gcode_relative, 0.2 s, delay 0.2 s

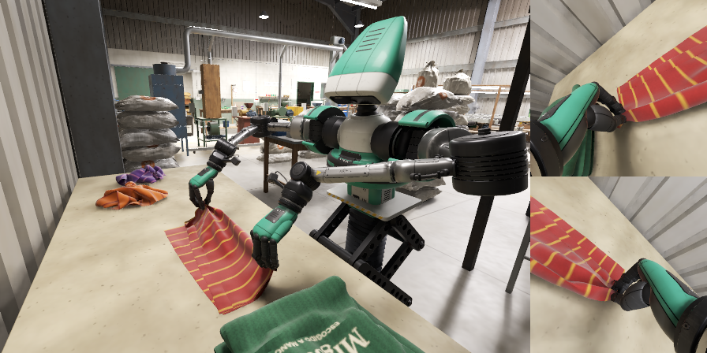R 552 -239 898, 1 0 -100, 99 15 1, 0, tips 14 35 125, 21 51 126, 4 51 126, -13 49 122, -28 49 109. L 508 143 895, 1 0 -100, -99 -16 -1, 0, tips 15 -39 125, 21 -52 126, 6 -52 126, -13 -47 122, -27 -49 109. Base. Camera 771 614 1268, -46 -84 -29, -88 48 1

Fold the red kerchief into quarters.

T1 G91 G1 X7.5 Y1.9 Z24.5 A0.1 B-1.8 C-0.8 S0.0
T2 G91 G1 X12.2 Y3.1 Z24.3 A0.3 B-1.8 C-1.0 S0.0
